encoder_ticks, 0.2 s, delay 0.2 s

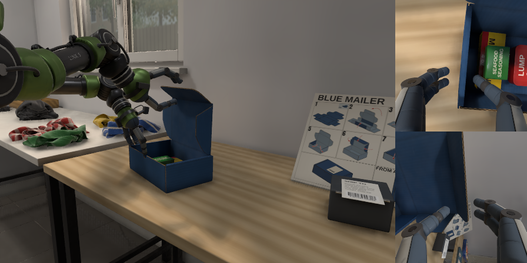R joints -43 -13 118 -27 -75 43, 505 -17 274, 98 0 -17, 17 0 98, 44, tips 0 -30 146, 12 31 147, -12 31 147. L joints 1 -10 98 42 -74 75, 470 156 67, 34 0 -94, 0 -100 0, 44, tips 0 31 145, 12 -30 146, -12 -30 146. Torso joints 742. Base. Camera 77 -726 330, 58 79 -21, 81 -59 1
1556,1905,3387,1739,1193,2540,44,0,-30,146,12,31,147,-12,31,147,2058,1933,3163,2528,1210,2898,44,0,31,145,12,-30,146,-12,-30,146,742,0,0,2048

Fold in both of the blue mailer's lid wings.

1513,1875,3424,1723,1166,2576,44,0,-31,146,12,30,147,-12,30,147,2059,1911,3272,2515,1144,2957,44,0,31,145,12,-30,146,-12,-30,146,742,0,0,2048
